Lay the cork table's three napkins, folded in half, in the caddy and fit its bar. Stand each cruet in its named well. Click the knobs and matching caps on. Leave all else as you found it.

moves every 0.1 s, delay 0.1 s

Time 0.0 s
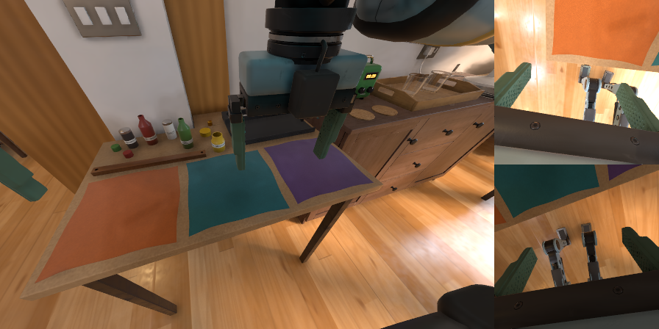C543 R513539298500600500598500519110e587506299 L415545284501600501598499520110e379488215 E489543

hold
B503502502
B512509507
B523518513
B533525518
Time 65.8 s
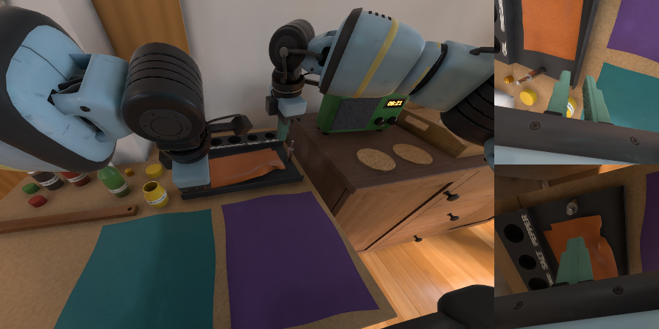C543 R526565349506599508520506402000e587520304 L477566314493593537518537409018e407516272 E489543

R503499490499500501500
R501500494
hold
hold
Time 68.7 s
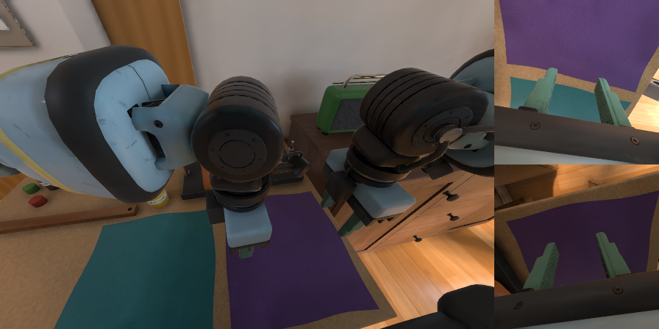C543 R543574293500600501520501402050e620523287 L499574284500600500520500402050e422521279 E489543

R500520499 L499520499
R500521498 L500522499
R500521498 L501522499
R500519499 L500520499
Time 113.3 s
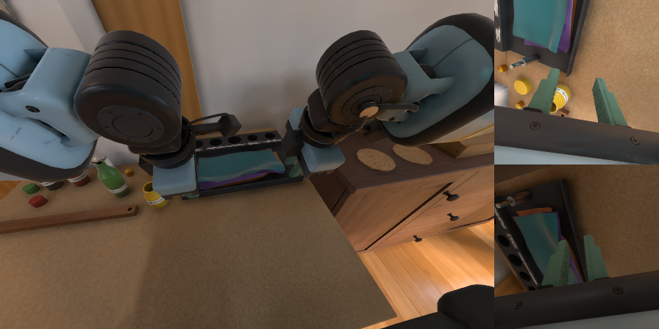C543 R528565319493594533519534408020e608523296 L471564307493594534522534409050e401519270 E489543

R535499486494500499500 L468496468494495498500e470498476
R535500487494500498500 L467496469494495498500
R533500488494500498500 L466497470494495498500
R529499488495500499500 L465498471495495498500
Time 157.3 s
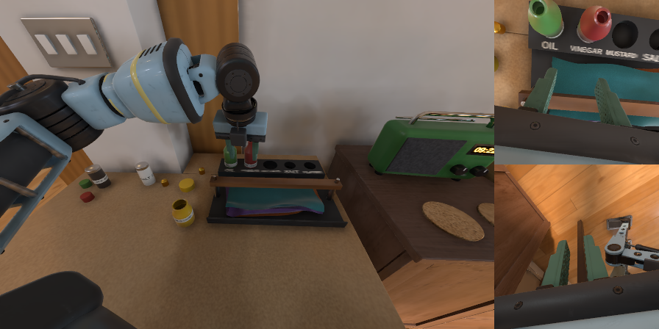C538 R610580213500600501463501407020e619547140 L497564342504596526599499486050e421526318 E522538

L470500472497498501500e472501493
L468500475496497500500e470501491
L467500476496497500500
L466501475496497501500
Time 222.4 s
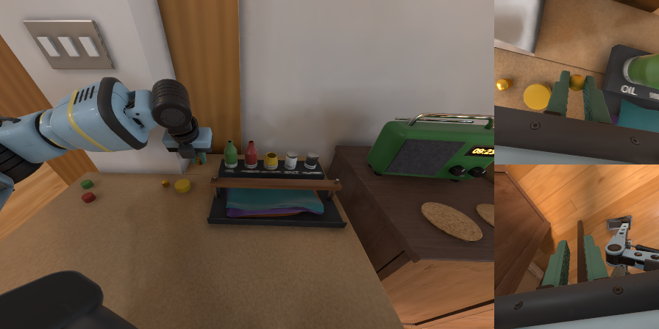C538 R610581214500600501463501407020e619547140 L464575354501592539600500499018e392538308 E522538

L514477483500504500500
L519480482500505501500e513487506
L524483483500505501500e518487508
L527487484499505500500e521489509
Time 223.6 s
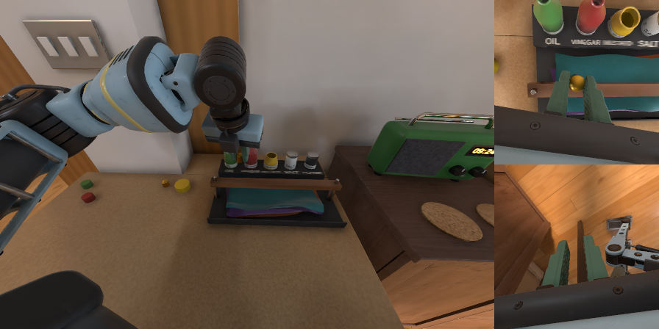C538 R610581214500600501463501407020e619547140 L498561337509592537597500476018e417529317 E522538

L534500495501506500500
L534501495500506500500
L534500496500506499500
L534500496500506499500
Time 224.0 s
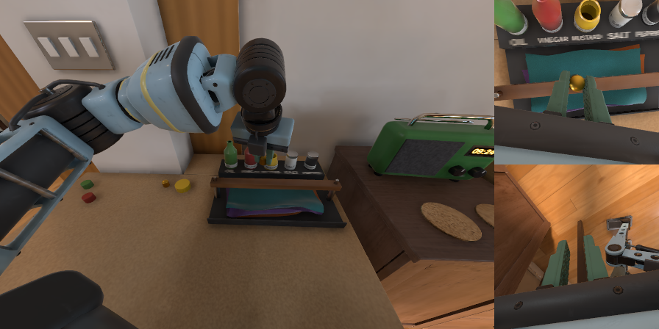C538 R610581214500600501463501407020e619547140 L513561336512592537594500467018e430528319 E522538

L534500496500506500500
L534501496500506500500e529497498
L534501496500505500500e527497497
L533500496500505499500e529499496
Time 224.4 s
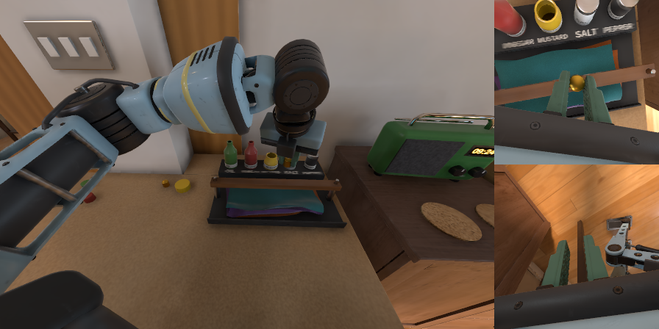C538 R610581214500600501463501407020e619547140 L528562334516592535591500459018e442527319 E522538

L533501496500505500500e528500495
L534501496501505500500e530498493
L534503496501504500500e530499492
L534501497500504499500
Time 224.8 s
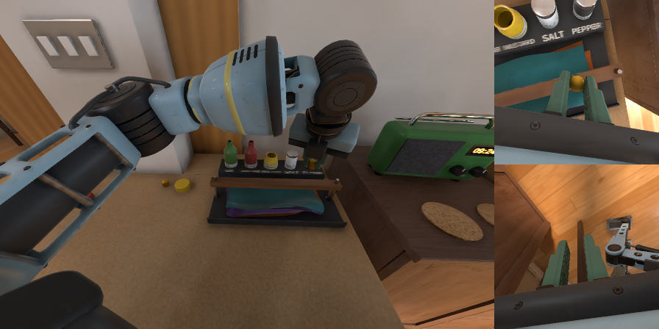C538 R610581213500600501463501407020e619547140 L543562332518592534588501452018e455526316 E522538

L533503497500504499500
L532506497500504499500
L524510497500503500500
L514514498
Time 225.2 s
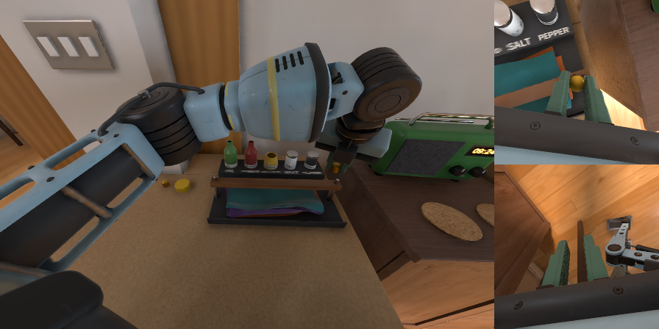C538 R610581214500600501463501407020e619547140 L557564331520592533585500448018e468527312 E522538

L506514500
L501511500
L500505500
L500502500
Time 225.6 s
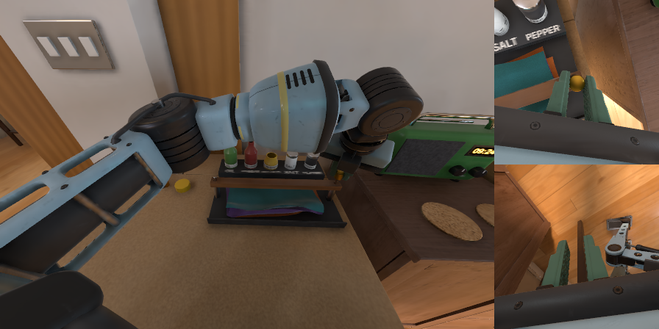C538 R610581214500600501463501407020e619547140 L559569330521592533585500447018e472530311 E522538

hold
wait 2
L500500499
L500501498
L500502499
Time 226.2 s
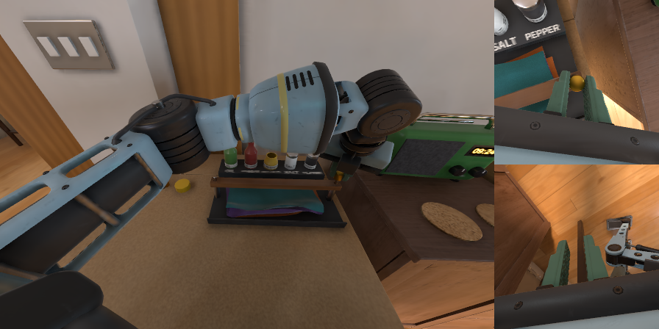C538 R610581214500600501463501407020e619547140 L559570330521592533585500447018e471531311 E522538

L500503500
L500503500
L500503500
L500503500
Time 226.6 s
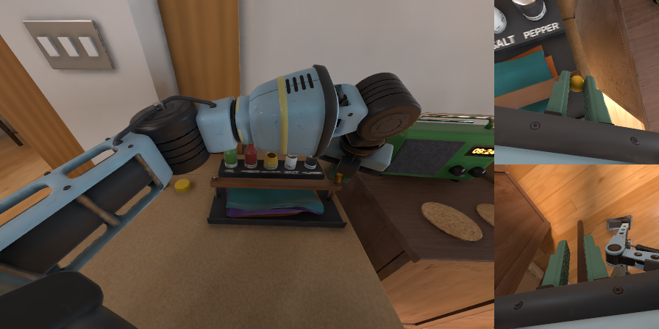C538 R610581214500600501463501407020e619547140 L559571330521592533585500447018e471531311 E522538

L500503500
L500503500
L500503500
L500503500
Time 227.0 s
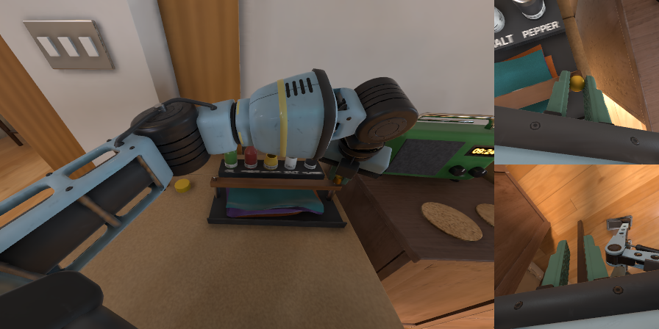C538 R610581214500600501463501407020e619547140 L559572330521592533585500447018e471532312 E522538

L500503500
L500504500
L500505500
L500500500
hold
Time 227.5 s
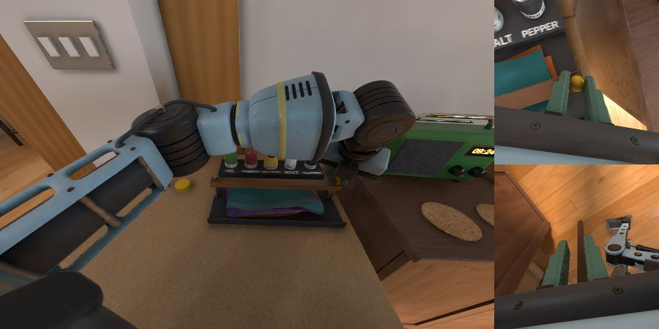C538 R610581214500600501463501407020e619547140 L559573330521592533585500447018e471533312 E522538

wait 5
L500501500
L500503500
L500504500
L500505501
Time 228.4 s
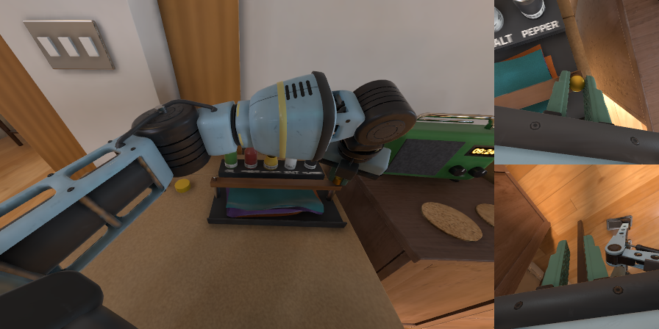C538 R610581214500600501463501407020e619547140 L559573330521592533585500447018e471533312 E522538

L500506501
L500507501
L500508501
L500510501
L500511501
L500511502
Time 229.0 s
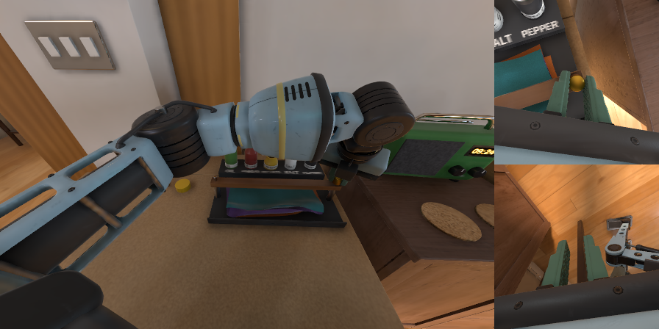C538 R610581214500600501463501407020e619548140 L559573330521592534585500447018e471533312 E522538

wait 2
L500508501
L500504501
L500501500
L500498500
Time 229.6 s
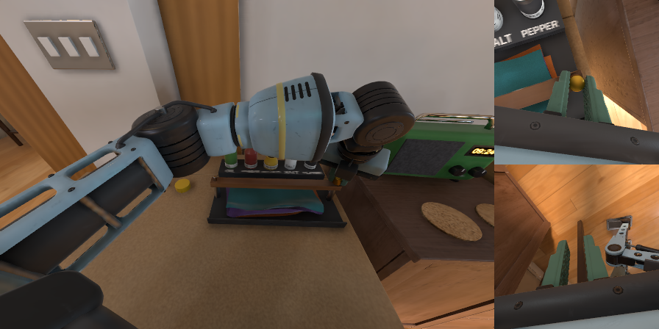C538 R610581214500600501463501407020e619547140 L559573330521592533585500447018e471533312 E522538

L500497500
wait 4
L500500500
hold
hold
hold
L500500500500500500511
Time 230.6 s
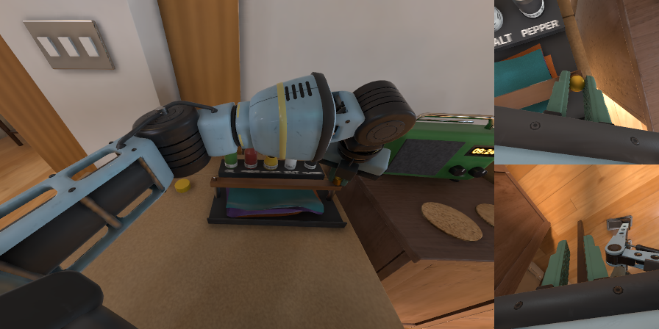C538 R610581214500600501463501407020e619547140 L559573330521592533585500447018e471533312 E522538

hold
hold
hold
hold
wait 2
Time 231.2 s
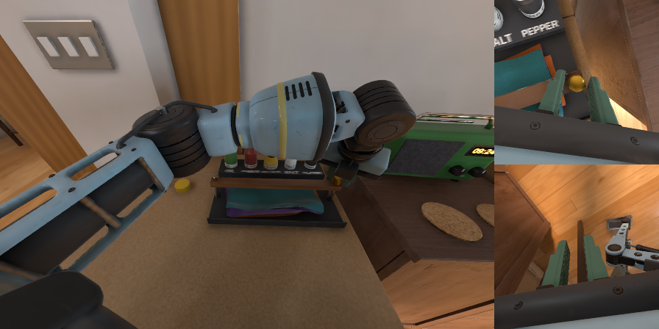C538 R610581214500600501463501407020e619547140 L559573330521592533585500447029e471533312 E522538

hold
L499490498
L496479497
L485475497501498500500
L472479498500496500500
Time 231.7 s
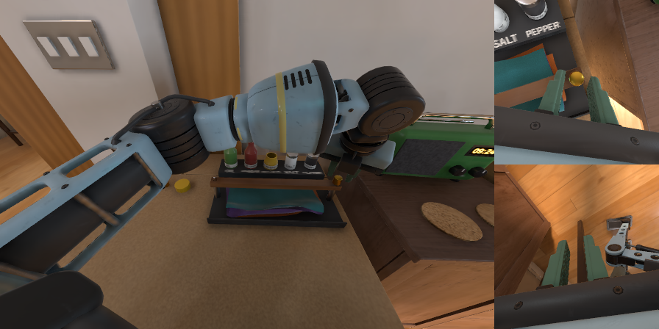C538 R610581214500600501463501407020e619547140 L558567329520592533585500447029e471531312 E522538

L462486499499494501500
L457492500499493501500e465494511
L455497501499493501500e463496510
Re500500500 L454499502498493501500e462499509
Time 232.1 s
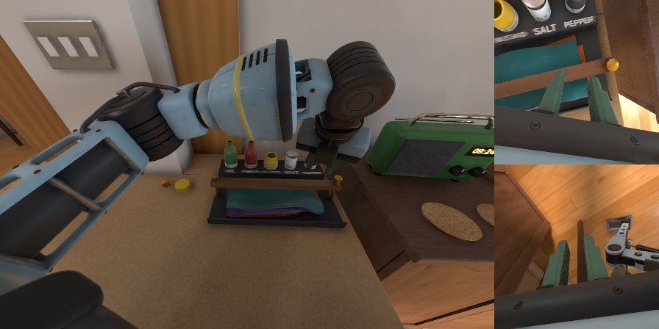C538 R610582214500600501463501407020e619548140 L541562329517592534589500455029e459528316 E522538

L455501502498494501500
L455502503498494501500
L455500503498494501500
L454501503498494501500
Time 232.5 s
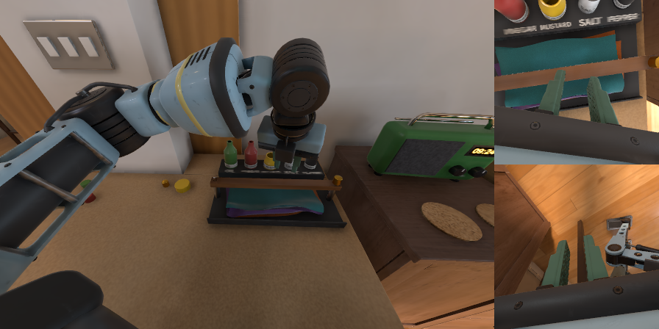C538 R610581214500600501463501407020e619548140 L522562330513593533593500464029e442529319 E522538

L455500503498494501500
L455501503498494501500e460501497
L456501504498495501500
L455500504498495501500
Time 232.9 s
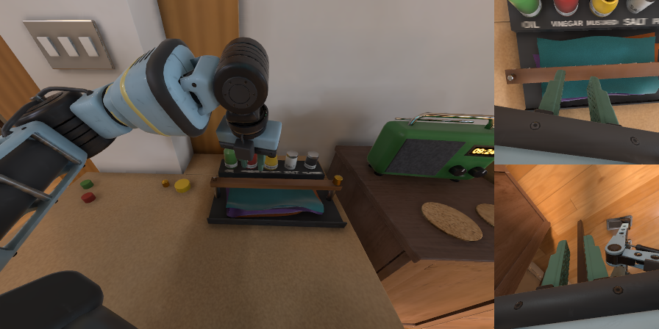C538 R610581213500600501463501407020e619547140 L502562331510594532596500472029e425530319 E522538

L455500504499495501500
L456500504499495501500
L456501505498495501500
L456502505498495500500e462504484
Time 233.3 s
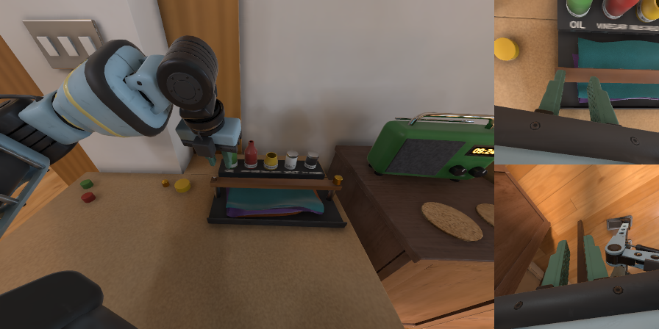C538 R610581214500600501463501407020e619547140 L483562333507595531598500479029e407532315 E522538

L456504506498494500500e463503482
L457505507498495501500e464506481
L457508508499495501500e465508479
L457510509499495500500e467507477
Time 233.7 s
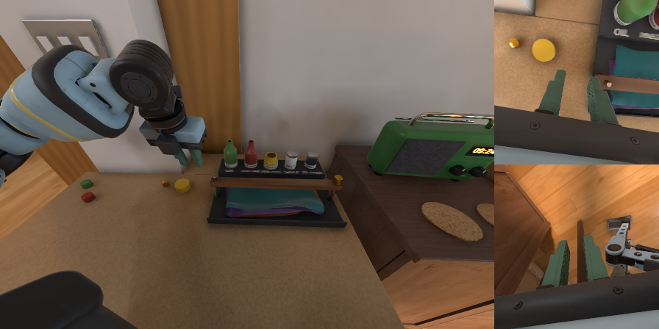C538 R610581213500600501463501407020e619548140 L464564336504596529599500486029e391534307 E522538

R500500500 L459513510499496500500
L460515511499496500500
L464520511499496500500
L468524511499497501500
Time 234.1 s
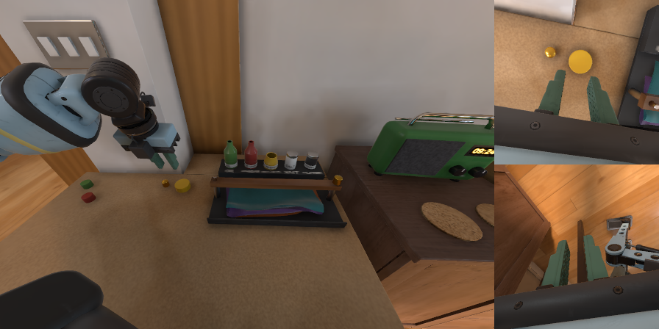C538 R610581214500600501463501407020e619547140 L446570340502596528600499493029e378538297 E522538

L477527510500498501500
L485527508
L491522505500499500500
L495514504
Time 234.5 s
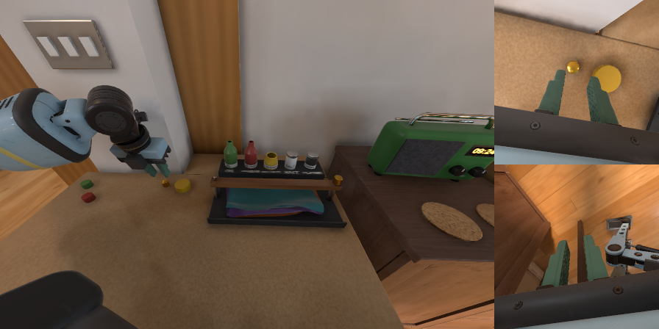C538 R610581214500600501463501407020e619547140 L437581344501596528600500496029e371542291 E522538

L498506502
hold
hold
L501504501
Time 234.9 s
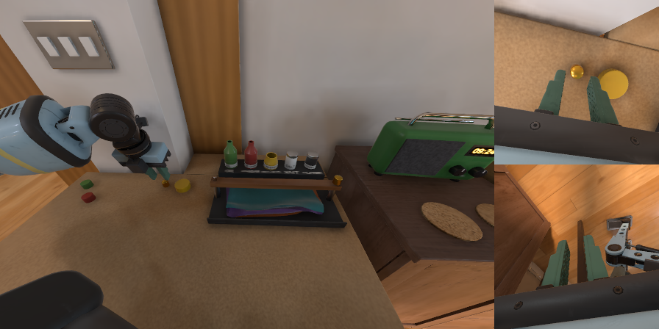C538 R610581214500600501463501407020e619547140 L436584345501596528600500496029e370543290 E522538

L501508502
L500512503
L500514503
L500514503
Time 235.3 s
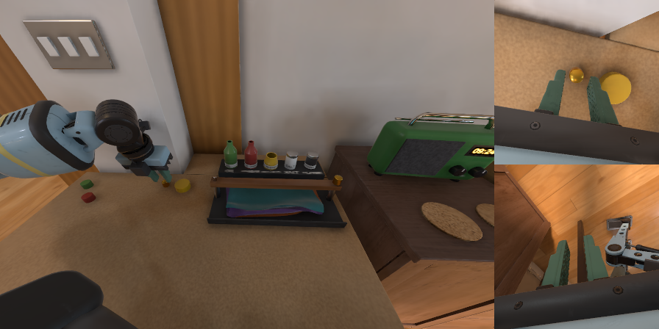C538 R610581214500600501463501407020e619547140 L436588346501596528600500496029e370543290 E522538

L500511502
L500508502
L500506501
hold
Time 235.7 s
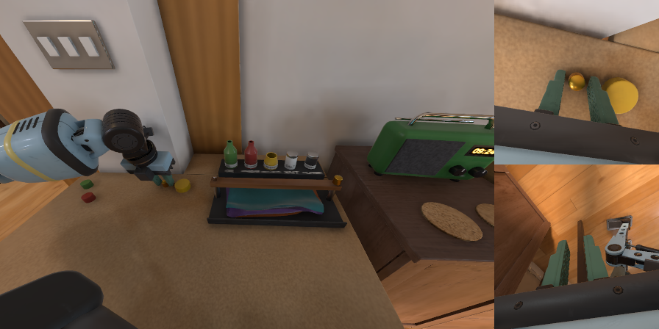C538 R610581214500600501463501407020e619547140 L436592347501596527600500496029e371545290 E522538

hold
hold
L500500500500500500470
hold
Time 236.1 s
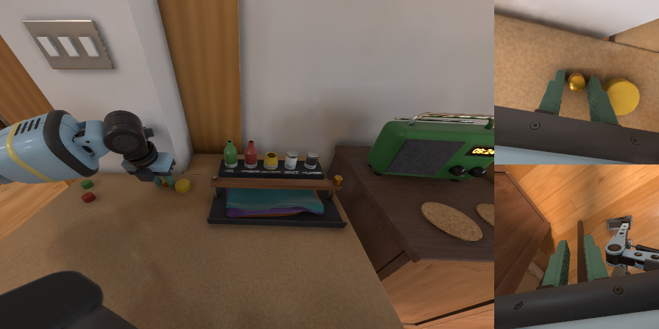C538 R610581214500600501463501407020e619547140 L436593347501596528600500496027e371545290 E522538

hold
hold
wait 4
L501493500
L501486499
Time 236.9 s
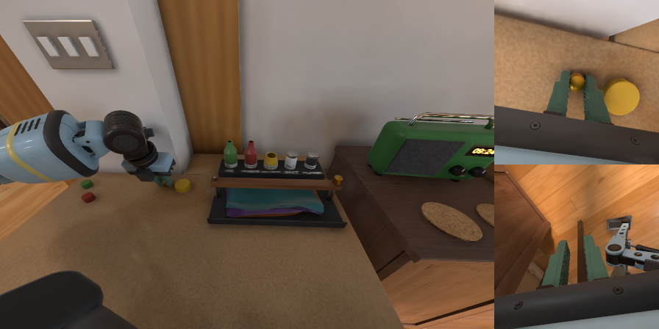C538 R610581214500600501463501407020e619547140 L436593346501596527600500496018e371545290 E522538

L503478496
L506473494e503491504
L511472493500502500500
L515474493500503500500
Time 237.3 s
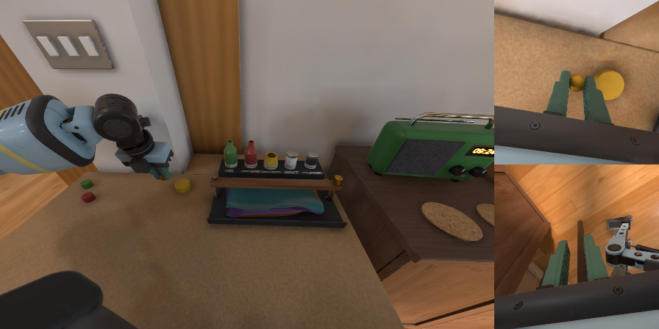C538 R610581214500600501463501407020e619547140 L438582345501596528600500496018e371542291 E522538

L519478493500503500500
L521480492500503500500
L524482492500504500500
L525483492500504500500
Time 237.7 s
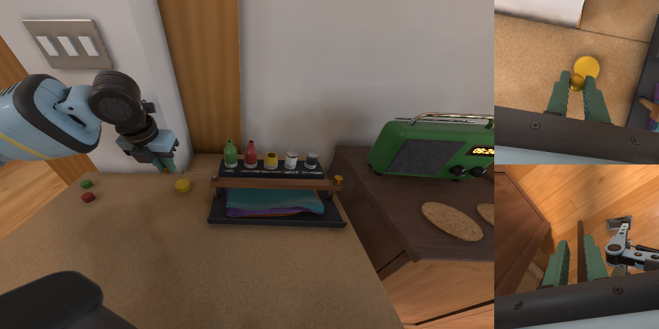C538 R610581214500600501463501407020e619547140 L446573341503596528600500491018e376540295 E522538

L526486491500504500500
L527487491500504500500
L528489492500503500500e520491515
L529491493500503500500
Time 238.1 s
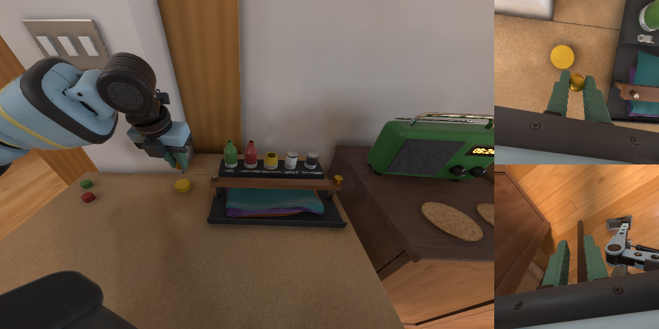C538 R610581214500600501463501407020e619547140 L458567338504596528599500485018e384538302 E522538

L529494493500503500500
L529496493500503500500
L530498494500503500500
L530502495
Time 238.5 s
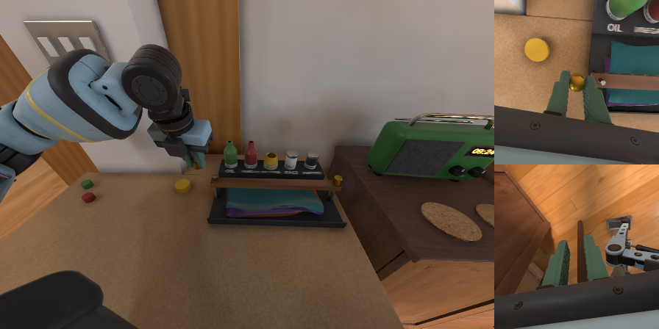C538 R610581214500600501463501407020e619547140 L471565335505596527598500481018e394535309 E522538

L523507496500501499500
L514511497500501499500
L507511498e505502502
L502509500e501500500
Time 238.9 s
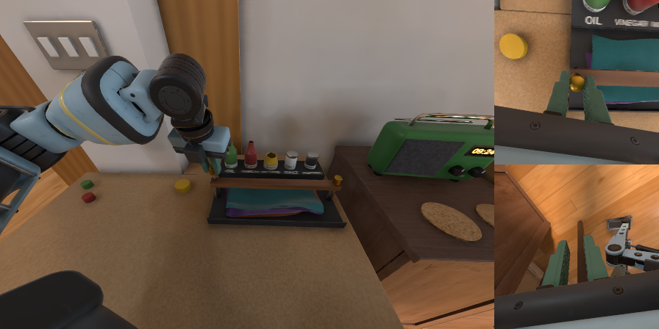C538 R610581214500600501463501407020e619547140 L479568333506596527598500479018e402536313 E522538

L500505500
hold
L500500500
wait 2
L500501499
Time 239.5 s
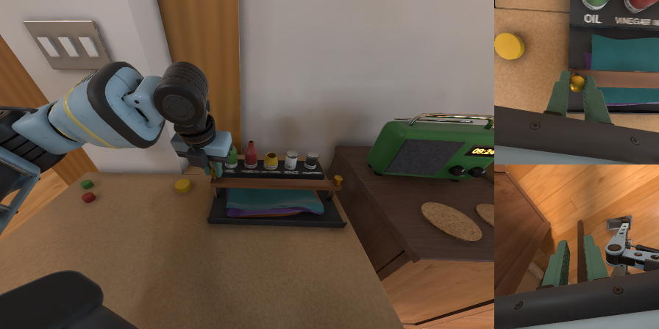C538 R610581214500600501463501407020e619547140 L480570333506596527598500479018e402536313 E522538

L501502499
L501503499
L501503500
L500503500
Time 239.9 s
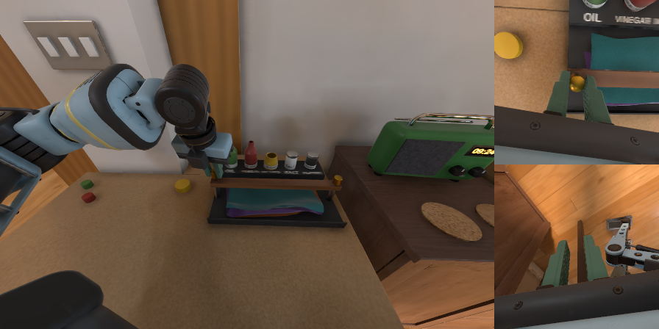C538 R610581214500600501463501407020e619547140 L480571333506596527598500479018e402536313 E522538

L500503500
L500504500
L500505500
L500504500
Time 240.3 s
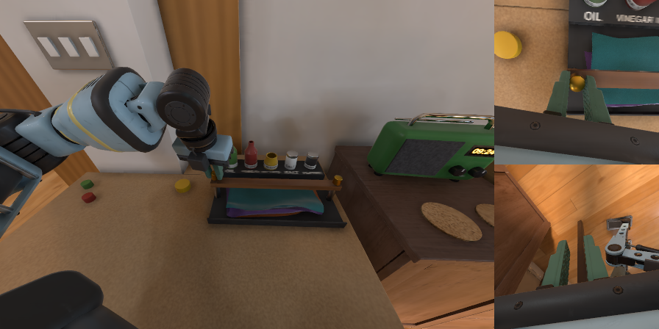C538 R610581214500600501463501407020e619547140 L480572333506596527598500479018e402537313 E522538

L500503500
L500503500
L500503500
L500504500
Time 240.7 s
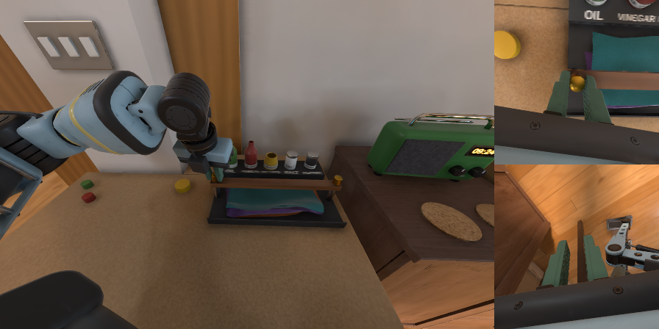C538 R610581214500600501463501407020e619547140 L480573333506596527598500479018e401538313 E522538

L500505500
L500500500
hold
hold
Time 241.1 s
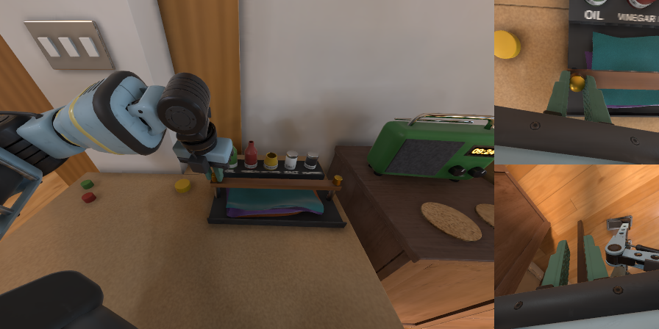C538 R610581214500600501463501407020e619547140 L480573333506596527598500479018e401538313 E522538

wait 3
L500501500
L500502500
L500503501
L500504501
L500505501
L500506501
L500508501
L500509501
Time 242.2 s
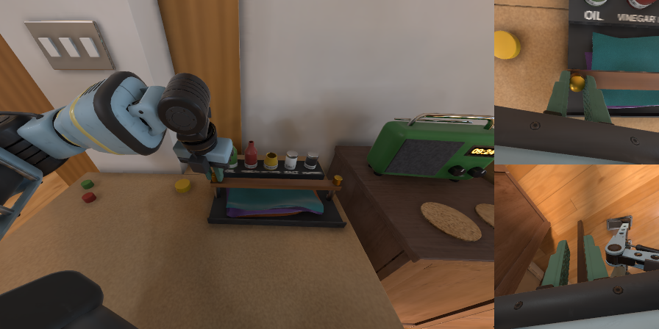C538 R610581214500600501463501407020e619548140 L480573333506596528598500479018e401538313 E522538

L500510501
L500510501
L500511501
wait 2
L500508501
L500504501
